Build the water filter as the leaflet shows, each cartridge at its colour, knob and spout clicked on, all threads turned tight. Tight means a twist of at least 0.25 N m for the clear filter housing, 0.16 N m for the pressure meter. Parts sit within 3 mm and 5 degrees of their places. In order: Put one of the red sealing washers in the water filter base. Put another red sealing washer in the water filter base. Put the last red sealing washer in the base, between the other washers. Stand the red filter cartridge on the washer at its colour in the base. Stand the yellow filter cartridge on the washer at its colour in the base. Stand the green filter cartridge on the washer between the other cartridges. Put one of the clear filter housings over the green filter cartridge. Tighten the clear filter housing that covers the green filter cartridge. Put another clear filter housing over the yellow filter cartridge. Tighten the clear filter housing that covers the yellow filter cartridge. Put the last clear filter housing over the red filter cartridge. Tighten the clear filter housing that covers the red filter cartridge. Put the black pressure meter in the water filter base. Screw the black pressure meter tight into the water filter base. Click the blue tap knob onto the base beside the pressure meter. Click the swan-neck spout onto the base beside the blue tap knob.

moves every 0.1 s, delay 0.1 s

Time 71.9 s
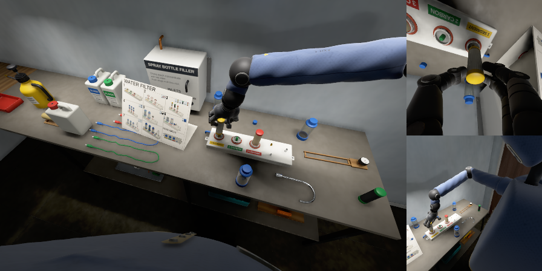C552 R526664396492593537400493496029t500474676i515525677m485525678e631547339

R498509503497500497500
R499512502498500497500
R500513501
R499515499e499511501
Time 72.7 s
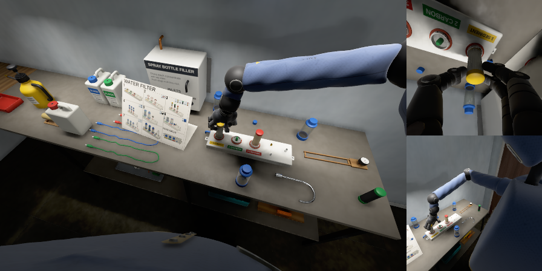C552 R526674397496594534400497496028t500474676i515525677m485525678e627552341

Rt500505499i500497500m500495499
Rt500502500i500499500m500498500
Rt500499500i500501500m500501500
Rt500498500i500502500m500502500
Rt500497500i500504500m500504500
Rt500496500i500505500m500504500
Rt500494500i500506500m500507500
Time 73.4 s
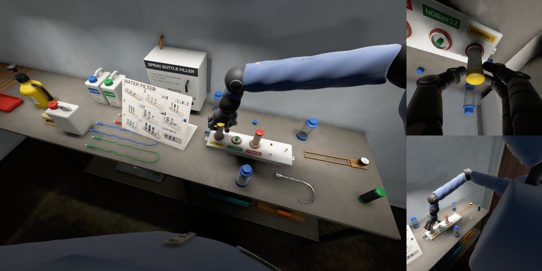C552 R526674397496594534400497496033t500471676i515528678m485527678e627552341

R499499499
hold
Rt500498501
hold
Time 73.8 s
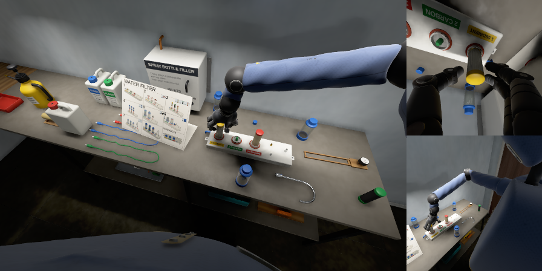C552 R526674397496594534400497496046t500465676i515533678m485534678e627552341

hold
R498484499
R499468499t500497500i500504501m500504500
R502456498499503501500e507474496
R508455494498507501500i500503500e509472494
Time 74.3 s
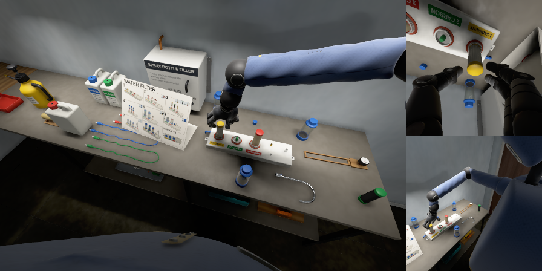C552 R526665397495594534400496497050t500463677i515535678m485536678e628548341

R523469486498508501500m500501500e522481486
R538488479499508502500e538494476
R546499475499508502500e542501472
R547502474499508501500e542504470
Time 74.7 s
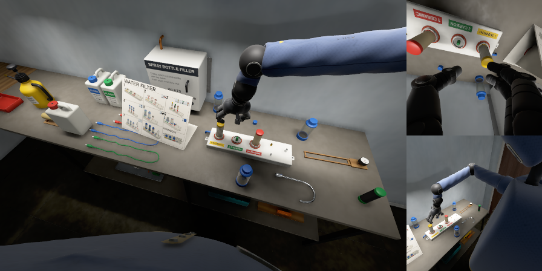C552 R539655390497594533401493509053t500462677i515537678m485538678e638540335

R545503474499508501500e541504468
R544502475499507500500e539501467
R544502475499507499500e535502468
R545502474499508499500e534501466
